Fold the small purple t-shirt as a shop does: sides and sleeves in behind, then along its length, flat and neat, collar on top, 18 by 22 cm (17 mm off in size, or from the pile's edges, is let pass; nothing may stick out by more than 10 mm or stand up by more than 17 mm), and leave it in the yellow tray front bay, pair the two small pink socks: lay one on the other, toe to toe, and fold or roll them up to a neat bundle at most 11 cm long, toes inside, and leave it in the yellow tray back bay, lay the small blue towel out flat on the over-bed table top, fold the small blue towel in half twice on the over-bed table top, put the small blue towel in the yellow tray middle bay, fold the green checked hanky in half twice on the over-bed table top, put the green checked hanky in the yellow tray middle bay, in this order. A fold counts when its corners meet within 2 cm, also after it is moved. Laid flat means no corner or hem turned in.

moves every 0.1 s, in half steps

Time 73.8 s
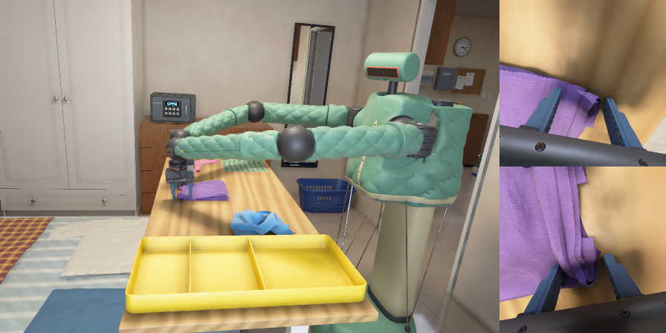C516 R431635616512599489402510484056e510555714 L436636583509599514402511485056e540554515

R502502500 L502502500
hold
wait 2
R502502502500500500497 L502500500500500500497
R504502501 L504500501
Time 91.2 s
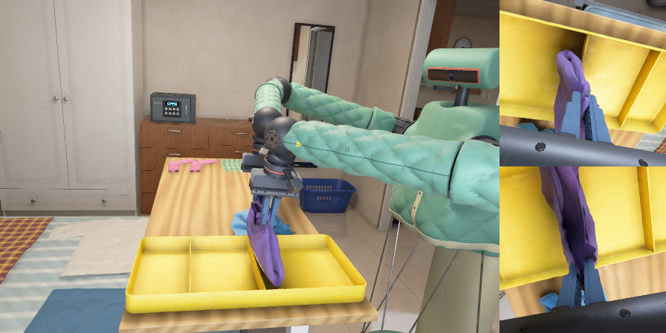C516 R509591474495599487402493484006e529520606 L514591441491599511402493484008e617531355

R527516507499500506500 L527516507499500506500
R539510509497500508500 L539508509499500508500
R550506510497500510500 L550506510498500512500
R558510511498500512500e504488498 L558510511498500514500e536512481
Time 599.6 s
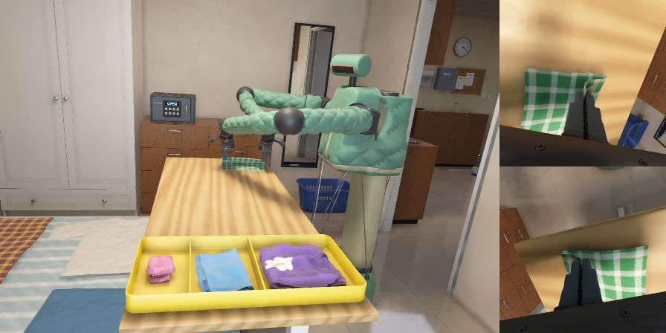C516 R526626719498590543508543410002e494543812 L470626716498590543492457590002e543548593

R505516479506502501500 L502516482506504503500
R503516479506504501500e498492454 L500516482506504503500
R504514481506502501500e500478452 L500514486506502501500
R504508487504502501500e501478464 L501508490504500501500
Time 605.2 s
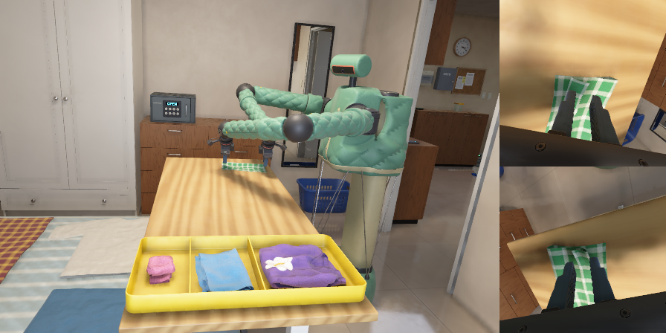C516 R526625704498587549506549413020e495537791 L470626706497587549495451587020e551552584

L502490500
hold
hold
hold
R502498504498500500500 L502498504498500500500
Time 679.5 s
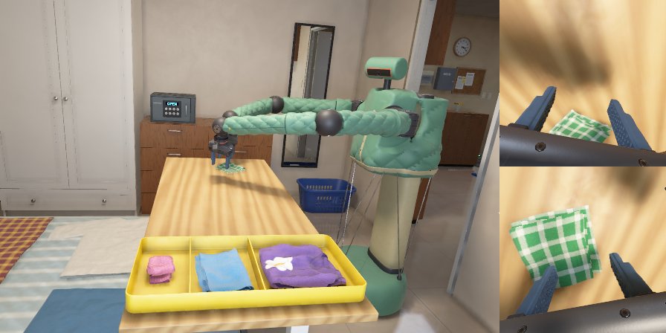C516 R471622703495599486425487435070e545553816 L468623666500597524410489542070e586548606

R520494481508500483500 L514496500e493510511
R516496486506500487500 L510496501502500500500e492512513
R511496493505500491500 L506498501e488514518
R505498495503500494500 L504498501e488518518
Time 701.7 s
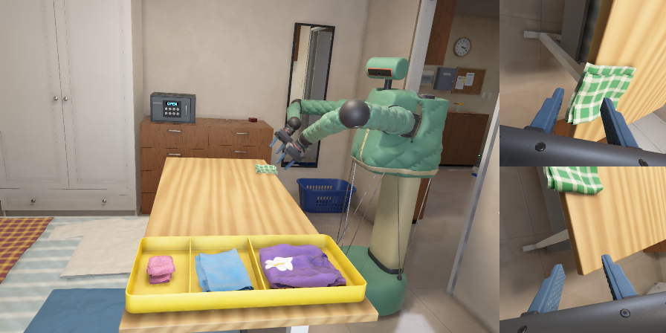C516 R540619763444573461424436488050e594564907 L548629706442581510419443487058e604536586

L499498508485490512500
L499500510484490514500
L499504508486490514500e458506548
L497508508486488514500e454506552
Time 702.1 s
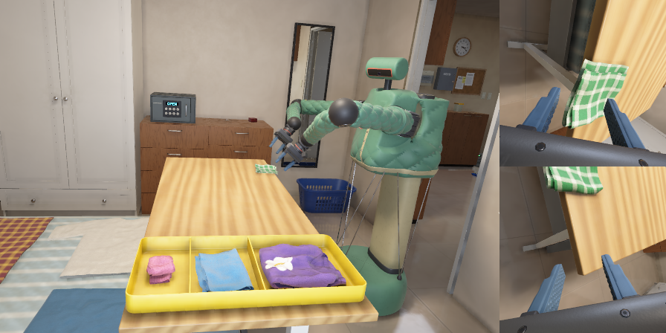C516 R540620763444573461424436488050e594564907 L547630708434575496426434488060e596536595

L491512507486490514500
L476522501491494509500
L463532493496496502500
L459524491
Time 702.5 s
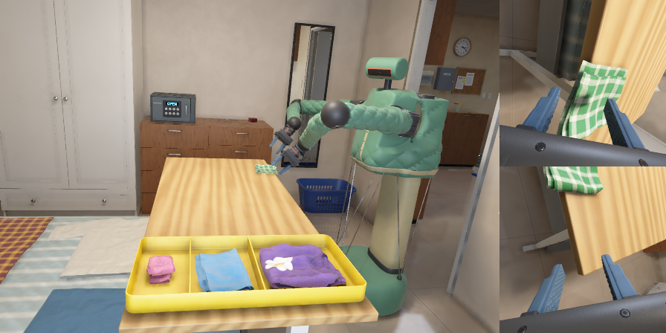C516 R540619763444573461424436488050e593564907 L540635708431571489430430489060e589539602

L465512492
L477504495e495504509
L488500498
L494496499
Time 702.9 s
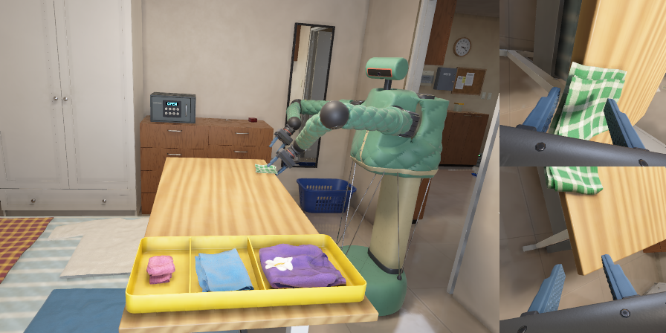C516 R540619763444573461424436488050e594564907 L535637708430571489430430489060e589540603

hold
hold
hold
L498490498
L494480497
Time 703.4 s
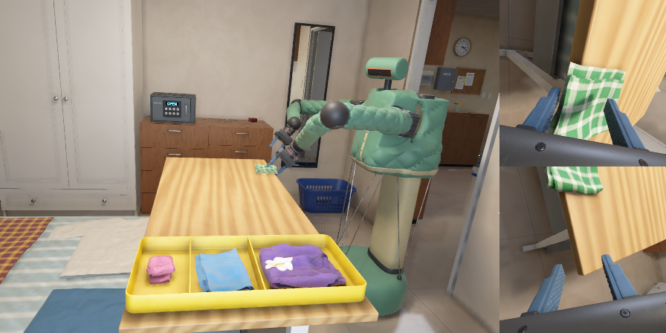C516 R540619763444573461424436488050e593564907 L535636708430571489430430489060e589540603

L494474499
L498476498
L502484498
hold
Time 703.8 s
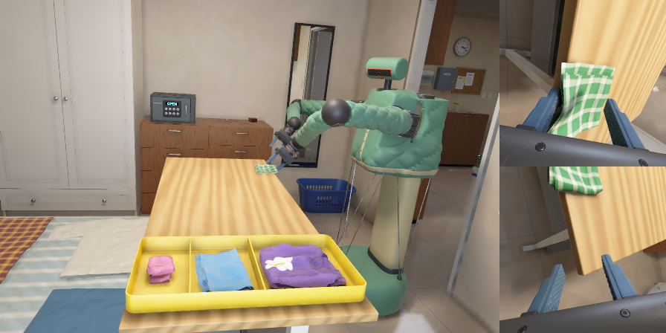C516 R540619763444573461424436488050e593564907 L534632707431571489430430489060e590537602

hold
hold
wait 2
L502496500500500502494
hold
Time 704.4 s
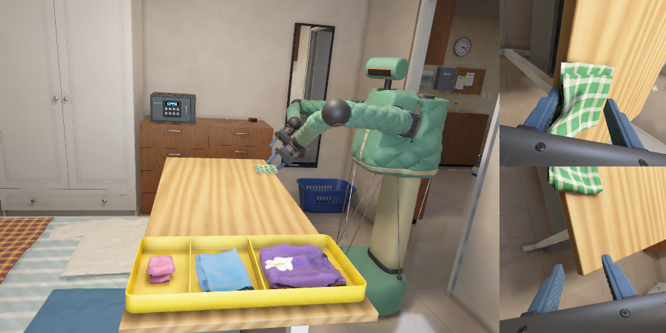C516 R540619763444573461424436488050e593564907 L534632708430571489430429489054e590537602

L502498498500500500494
L502498498500500500494
hold
L504498498500500500494
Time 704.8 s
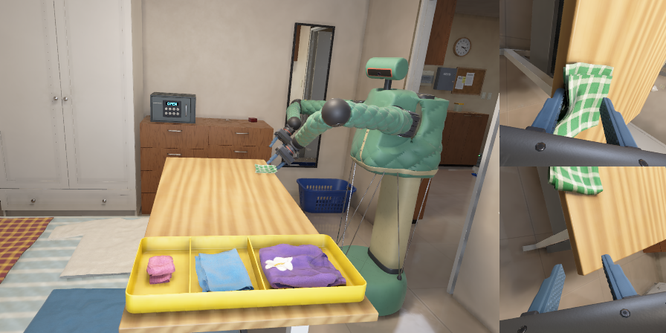C516 R540619763444573461424436488050e593564907 L534632707430571489430429489042e590537602

hold
L502498500500500500494
hold
L502496498500500500494
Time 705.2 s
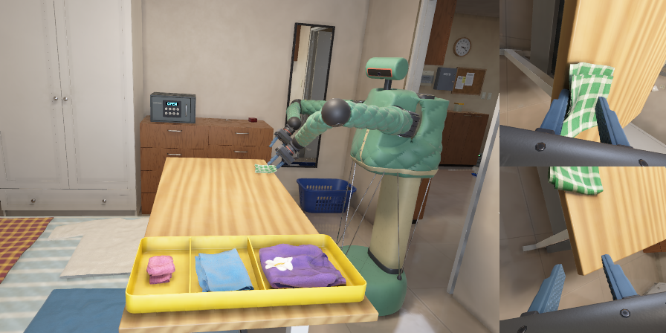C516 R540619763444573461424436488050e593564907 L534632707430571489430429489030e590537602

L502496498
L502496500500500500494
L502498500
L502498498500500500494
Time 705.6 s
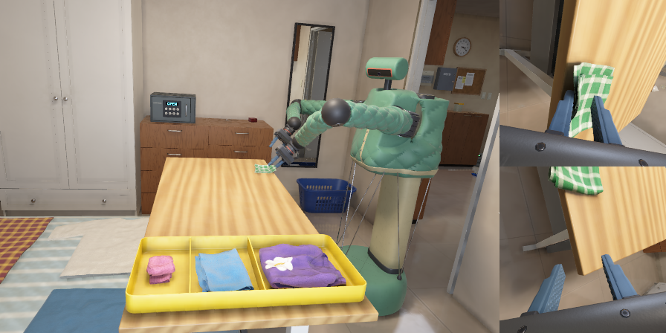C516 R540619763444573461424436488050e593564907 L534632707430571489430429489018e590537602

hold
L502496498500500502494
hold
L504498500500500500496
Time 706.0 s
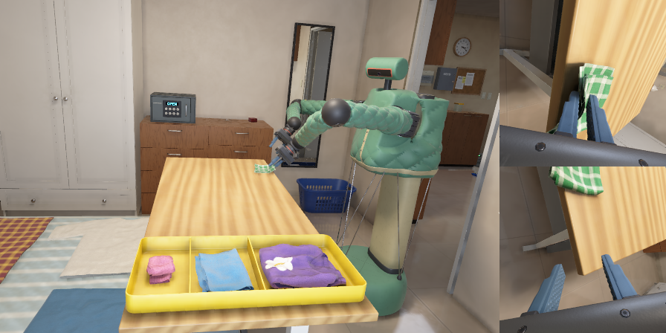C516 R540619763444573461424436488050e593564907 L534632707430570489430429489006e590537602

hold
L502498500500500500497
hold
hold
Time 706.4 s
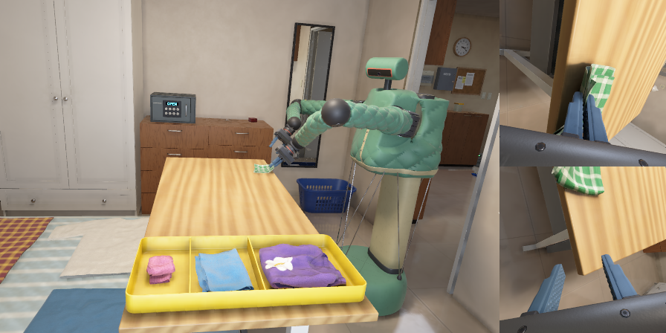C516 R540619763444573461424436488050e593564907 L534632708430571489430429489003e590537602

hold
hold
L502496498500500500504
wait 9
L502496498502500498500
L502492498501500496500e500492500
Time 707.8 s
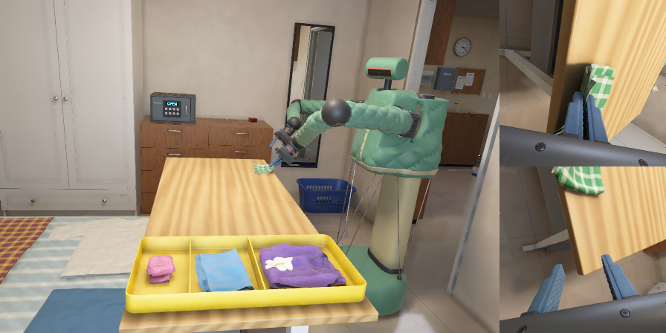C516 R540619763444573461424436488050e593564907 L534632707431571489430430489003e590537602

L500484498501500494500e500484504
L500478500501500490500
L498472498502500486500
L496466499504500483500
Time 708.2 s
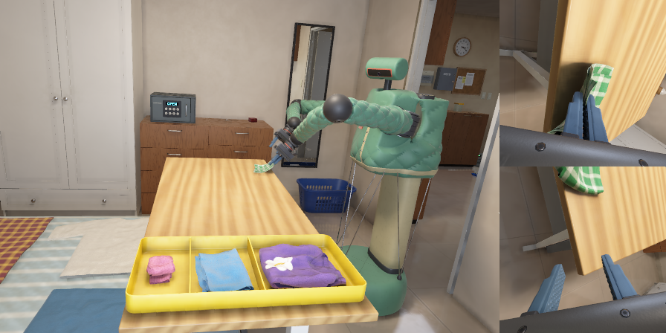C516 R540619763444573461424436488050e593564907 L533628707436576490425435489003e591532601

L496470499504500481500
L494472497504500481500
L492472497504500481500
L492474497504500481500
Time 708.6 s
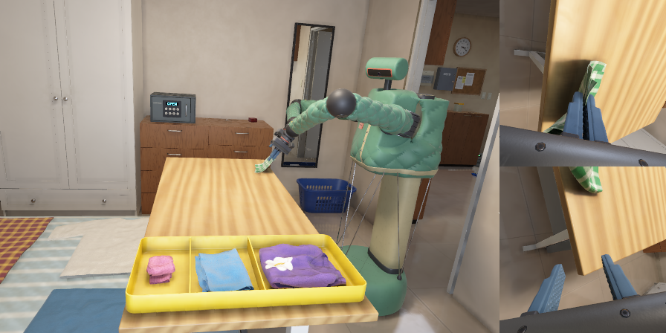C516 R540619763444573461424436488050e593564907 L531622707447585492416447487003e594527600

L490476497504500481500
L490478497502500482500e497488506
L491484495502500484500e495490509
L494486497502500488500
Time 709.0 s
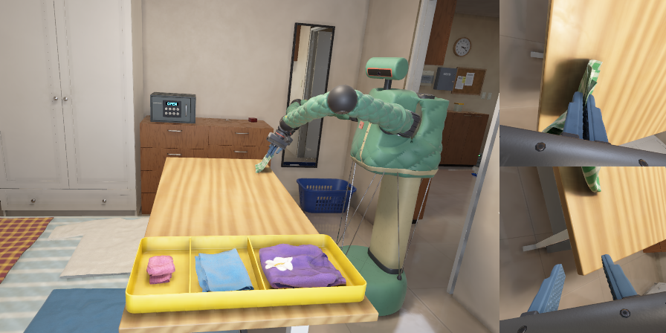C516 R540619763444573461424436488050e594564907 L529618707459591493410459486003e594523600

L496492499501500492500
L500494498501500496500
hold
L502496498500500500500
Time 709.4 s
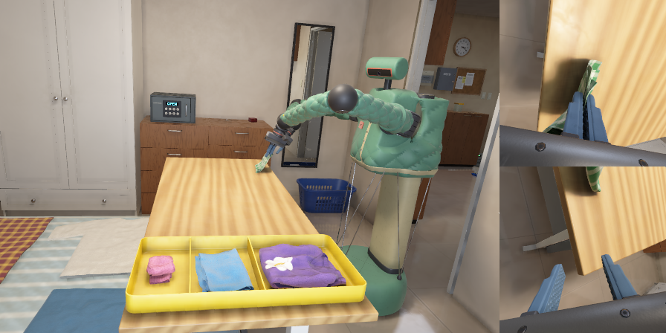C516 R540619763444573461424436488050e593564907 L528617706463593494408462486003e595523600

hold
hold
L500496498500500498500
L500494498501500496500
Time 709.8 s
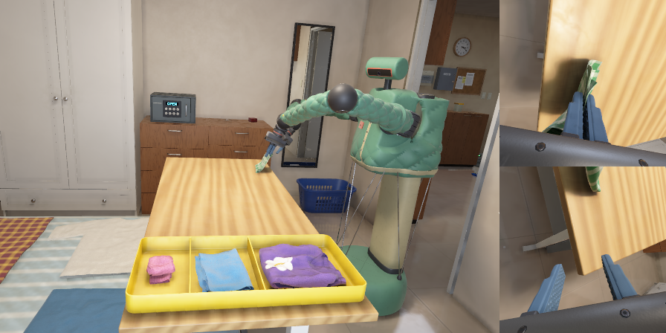C516 R540619763444573461424436488050e594564907 L527617706463593494408463486003e594523600

L498488498503500490500
L494482497502500486500
L492470497502500482500
L492460497503500477500
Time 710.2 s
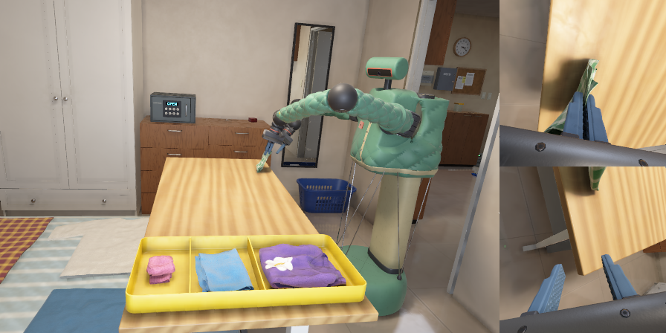C516 R540619763444573461424436488050e593564907 L526613706473596495405473485003e594522601

L490448497505500475500e494490513
L492440497505500475500
L494430497503500477500
L496430497504500481500
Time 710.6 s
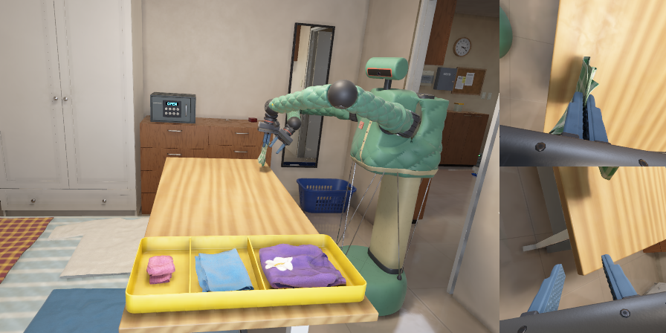C516 R540619763444573461424436488050e593564907 L523601706491600498402491485003e595518602

L498438496502500486500e494488513
L500450496501500490500e494486515
L502464498501500494500
L502478500
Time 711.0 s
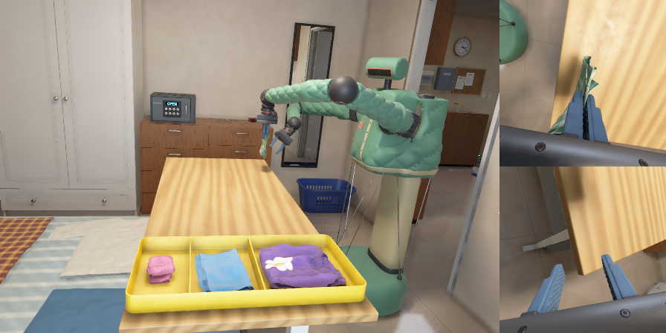C516 R540619763444573461424436488050e594564907 L523591706499600500401499485003e595514603

L502488498500500498500
hold
hold
hold
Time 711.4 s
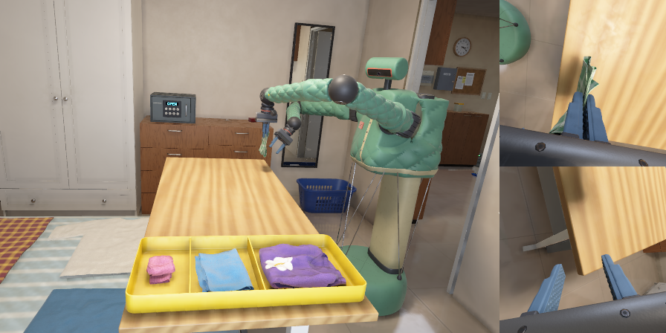C516 R540619763444573461424436488050e593564907 L523589706500600500401500485003e595514603

hold
hold
hold
hold
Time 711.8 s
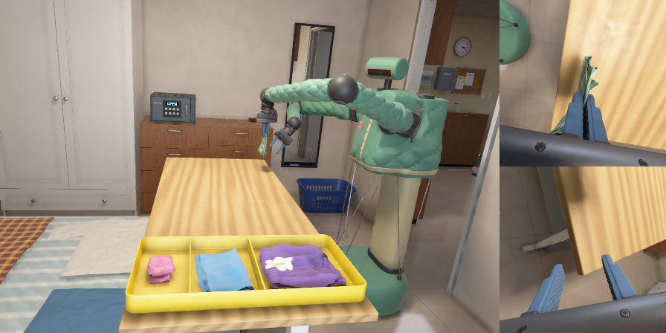C516 R540619763444573461424436488050e593564907 L523589706500600500401500485003e595514603

hold
hold
hold
hold
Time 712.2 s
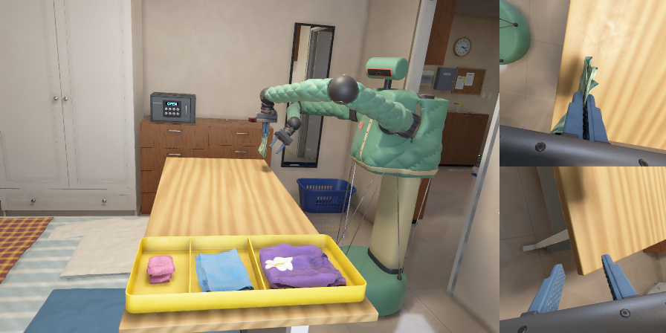C516 R540619763444573461424436488050e593564907 L523589706500600500401500485003e595514603

hold
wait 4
B501504500
B502509500
B504514500
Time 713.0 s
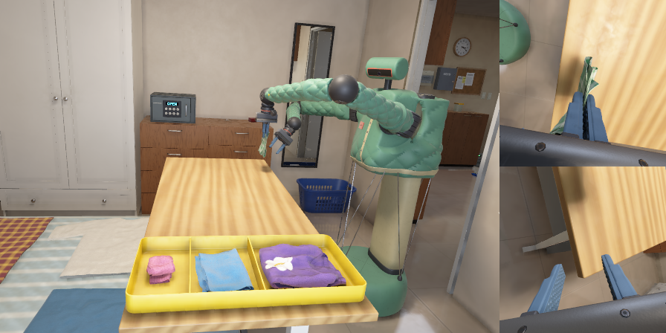C516 R540619761444573461424436488050e593564905 L522589703500600499401500485003e595514602

B506520500
L501498496 B508525500
B510530500
B511535501
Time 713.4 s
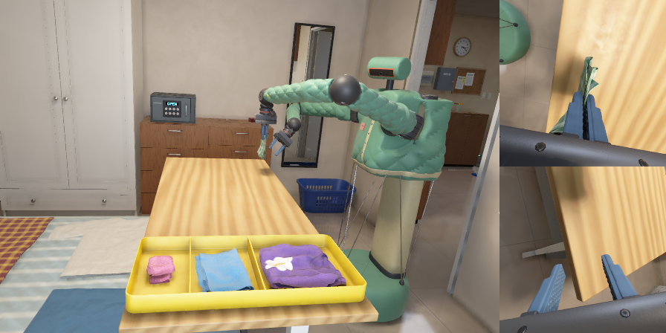C516 R538619748444573461424436488050e591564894 L520590691500600500401500485003e593514590

B512540501
B513545500
B515549500
B516553501
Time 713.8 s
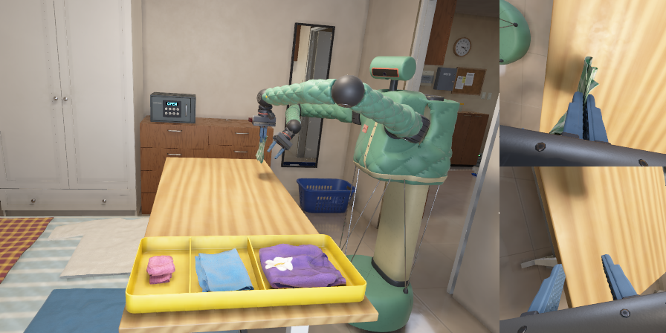C516 R535619727444573461424436488050e588564874 L518589670500600500401500485003e591514571

B517556501
B518559501
B519562501
B520565500
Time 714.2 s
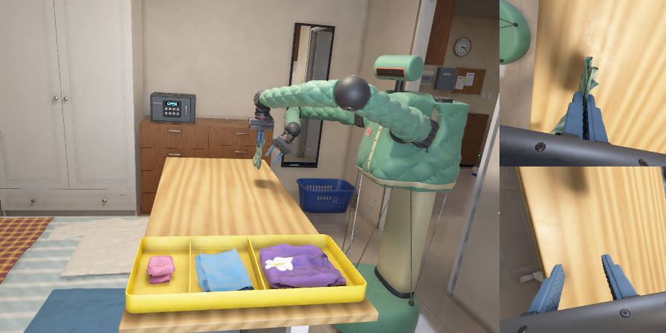C516 R531619700444573461424436488050e584564847 L514589642500600500401500484003e587514544

B521568500
B521569501
B521569502
B521570501
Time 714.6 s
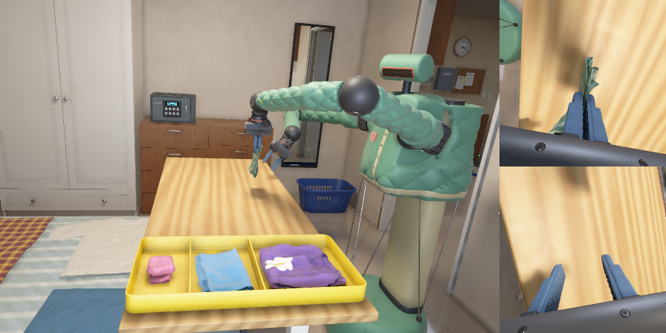C516 R526619668444573461424436488050e579564816 L509590610500600500401500484003e583514513

B521571500
B522571501
B522570501
B521568501
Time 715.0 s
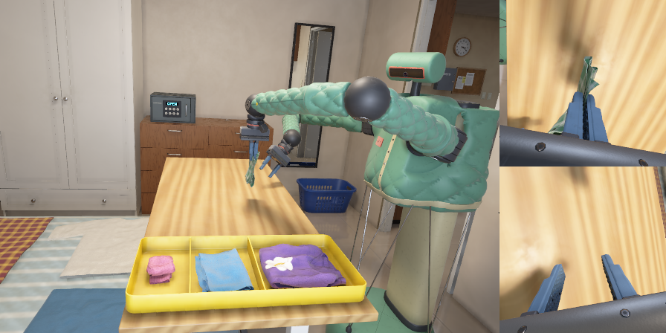C516 R522619636444573461424436487050e575564784 L505590578500600500401500484003e579514481

B520567501
B520567501
B519562500
B519562500
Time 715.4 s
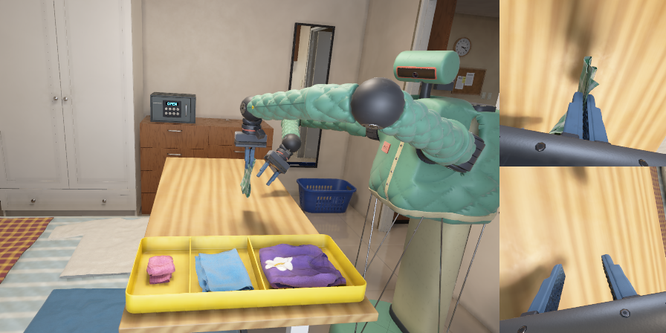C516 R518619607444573461425436487050e571564755 L501589549500600500401500484003e575514451

B518559501
B516553501
B515550501
B514547500
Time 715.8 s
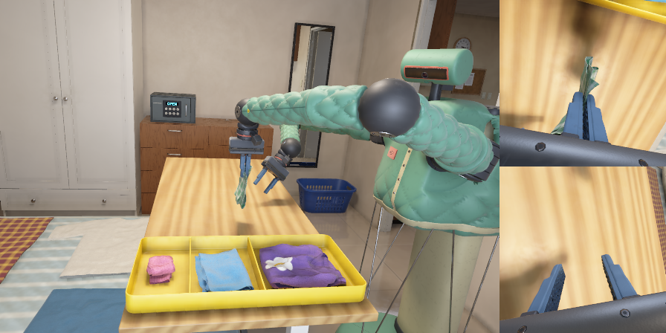C516 R515619582444573461424436487050e567564729 L498589524500600500401500484003e572514426

B512541500
B511537500
B510533500
B508526500
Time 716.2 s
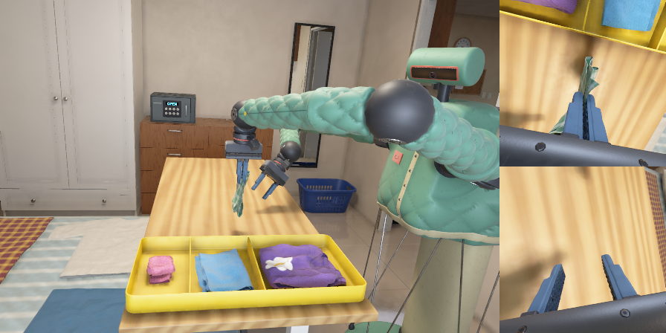C516 R513619566444573461425436487050e565564712 L496590508500600500401500484003e570514409

B507521501
B505516500
B503510500
B502505500
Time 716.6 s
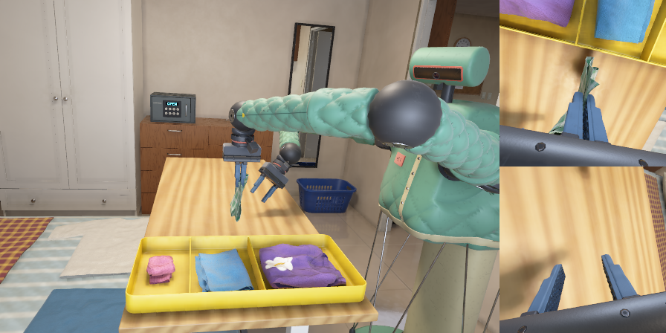C516 R512619559444573461425436487050e564564705 L495589502500600500401500484003e569514401

hold
hold
hold
hold
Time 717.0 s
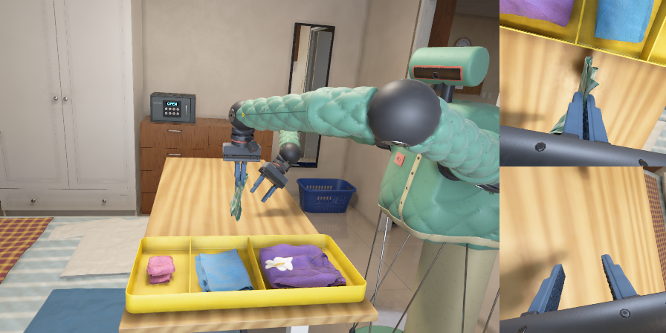C516 R512619560444573461425436487050e563564704 L495589502500600499401500484003e568514401

hold
L503498494500498500500
L503498490500494500500
L502496482500490500500
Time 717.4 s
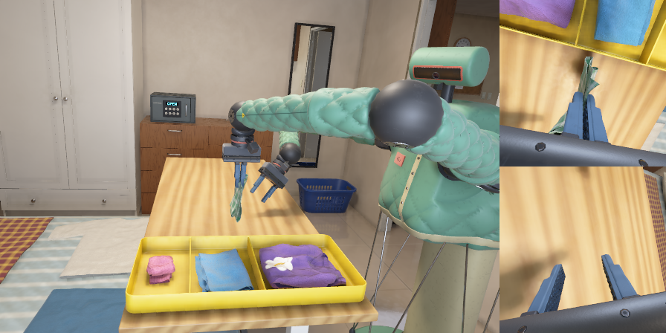C516 R512619560444573461425436487050e563564704 L495590501500600500402500481003e569514400

L500496472500484500500
L499496462500478500500
L500498454500474500500
L500498454500472502500e514504482
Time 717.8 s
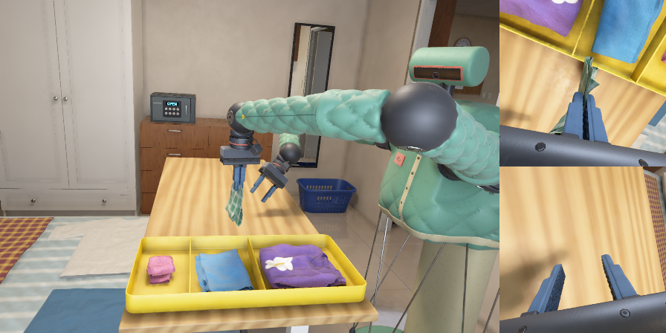C516 R512619560444573461425436487050e563564704 L494590492500600500407500464003e572515396

L500498454500472502500e514500484
L500496454500472500500e512504484
L498498456502472500500e512508484
L498498456500472500500
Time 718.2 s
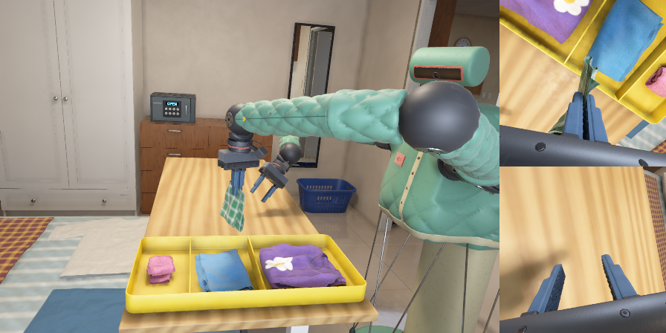C516 R512620560444573461425436487050e563564704 L494590483500600500416500445003e577514391

L500498456500472500500
L501498458500472500500
L501498458500472500500
L501498458500472500500
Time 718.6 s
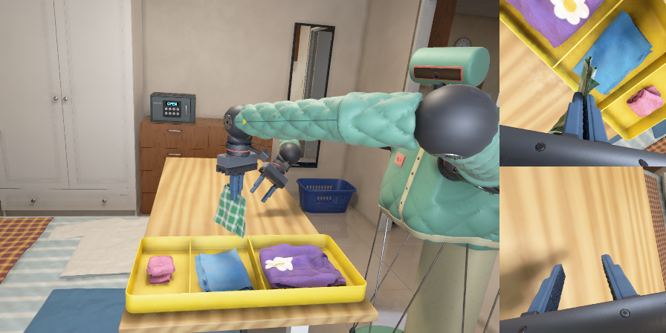C516 R512619560444573461425436487050e563564704 L493590474500600500430500429003e582515386

L501498460500472502500e509502491
L501498462500472502500
L501498462500472500500
L501502464498472500500
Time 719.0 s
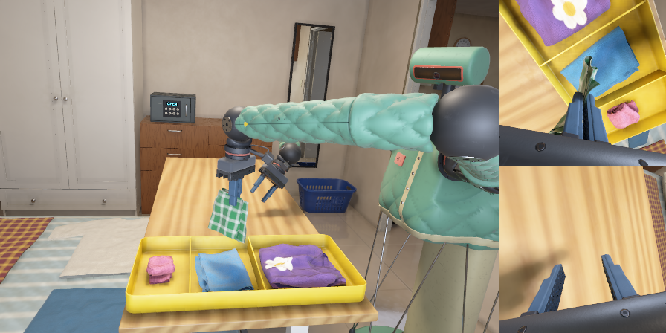C516 R512619560444573461425436487050e563564704 L493590465500600500447500415003e586514382

L501502464498472500500
L501502464498472500500
L501504464498472500500e505500495
L503506463498472502500
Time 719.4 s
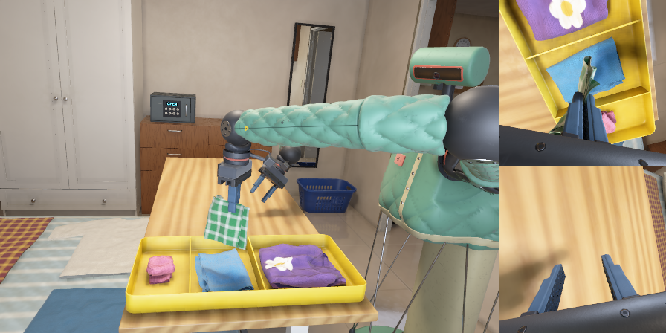C516 R512619559444573461425436487050e563564704 L493592458500600498466498406003e590514380

L502504466498472502500
L502506466498472500500
L502506468498474500500
L502508468496472500500
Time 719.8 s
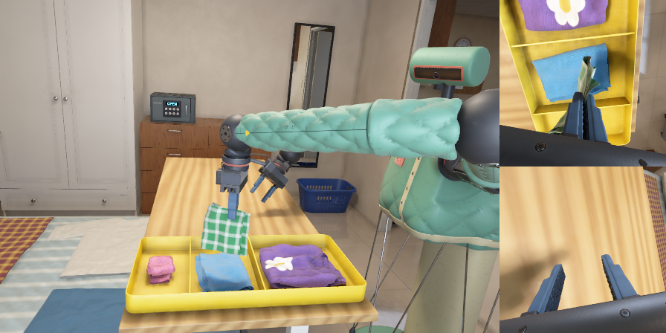C516 R512619559444573461425436487050e563564704 L493594450500600497486497401003e592515377

L502508468496472500500
L502508469496472500500e496502502
L502508469496472500500e496500502
L503506475496476500500e492504503
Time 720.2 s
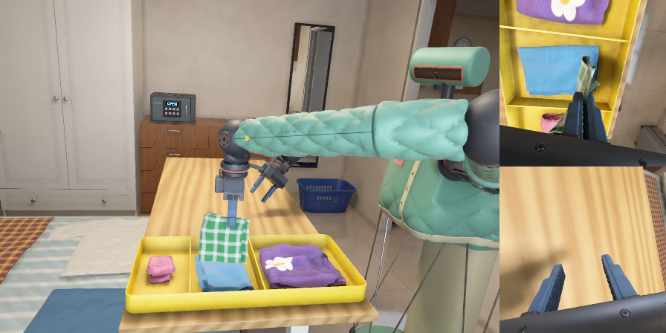C516 R512619559444573461425436487050e563564704 L492596444500600494507494400003e594515376

L504506481498482500500e492506503
L502504488498488500500
L501500492
L502498498500496500500
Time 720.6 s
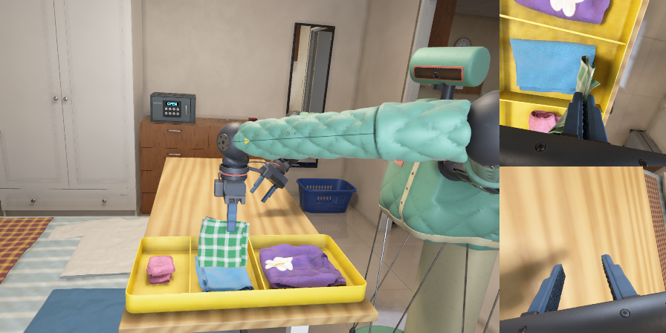C516 R512619559444573461425436487050e563564704 L492597441501600493515493401003e595515376

hold
hold
hold
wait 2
L502502500
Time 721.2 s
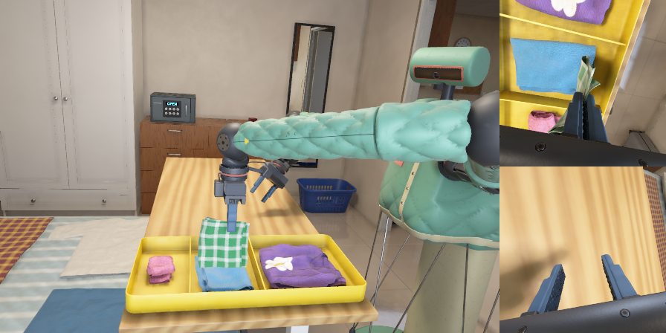C516 R512619559444573461425436487050e563564704 L492597442501600493516493402003e595515376

L502508500498500500500
L502518502494500499500
L502526504490500499500
L501532510486500498500
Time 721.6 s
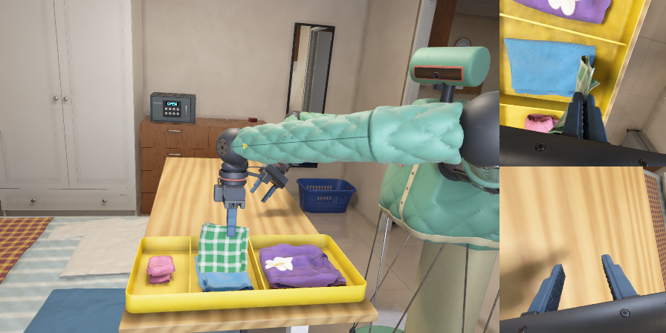C516 R512619559444573461425436487050e563564704 L492601442502599489516489402003e592516377

L500532516484500498500e452498538
L499528524482500498500e447492547
L498520529482500498500
L498520529479500497500
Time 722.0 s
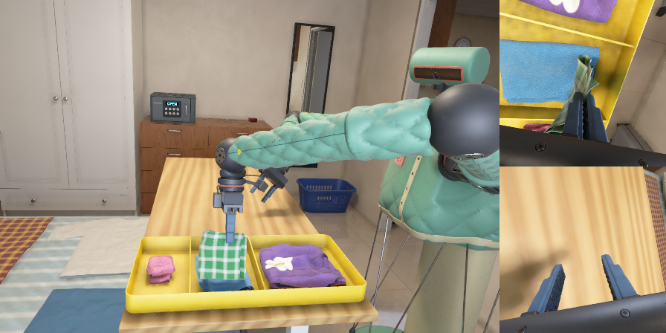C516 R512619559444573461425436487050e563564704 L492608447504597476515475404003e584514385

L497518527479500497500
L498518529482500498500
L498518529482500498500
L498518529482500498500
